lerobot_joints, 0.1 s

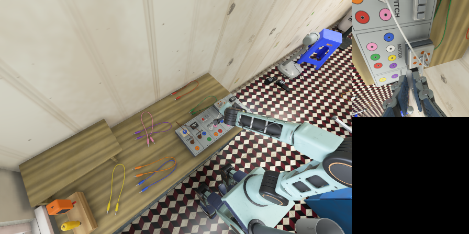R joints -24 0 -22 131 -57 44 122, 437 -151 176, 31 -57 -76, 95 26 20, 11. Torso joints 309. Base. Camera 248 396 952, 36 -30 -88, -58 -81 4
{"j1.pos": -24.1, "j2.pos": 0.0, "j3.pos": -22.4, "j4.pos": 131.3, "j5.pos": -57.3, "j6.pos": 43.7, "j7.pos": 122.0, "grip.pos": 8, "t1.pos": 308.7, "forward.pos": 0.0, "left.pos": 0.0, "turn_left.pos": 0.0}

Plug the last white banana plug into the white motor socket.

{"j1.pos": -26.0, "j2.pos": 9.5, "j3.pos": -20.5, "j4.pos": 136.3, "j5.pos": -70.6, "j6.pos": 45.3, "j7.pos": 133.8, "grip.pos": 0, "t1.pos": 308.8, "forward.pos": 0.0, "left.pos": 0.1, "turn_left.pos": 0.0}
